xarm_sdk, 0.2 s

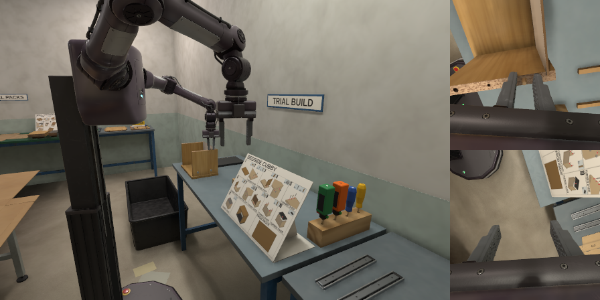R 447 -289 412, 0 0 -100, 100 0 0, 70. L 459 534 196, 0 0 -100, 100 0 0, 22. Base. Camera 301 -957 556, 16 96 -24, 99 -17 0
right.set_servo_cartesian([446.8, -288.6, 411.7, -179.8, -0.1, 89.7])
right.set_gripper_position(541)
left.set_servo_cartesian([459.1, 534.2, 196.0, 180.0, 0.1, 90.2])
left.set_gripper_position(169)
base.move(0.0, 0.0, 0.0)

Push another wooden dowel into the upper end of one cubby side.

right.set_servo_cartesian([446.7, -288.6, 411.6, -179.8, -0.2, 89.7])
left.set_servo_cartesian([459.0, 533.4, 196.7, 180.0, 0.1, 90.1])
base.move(0.0, -0.1, 0.0)
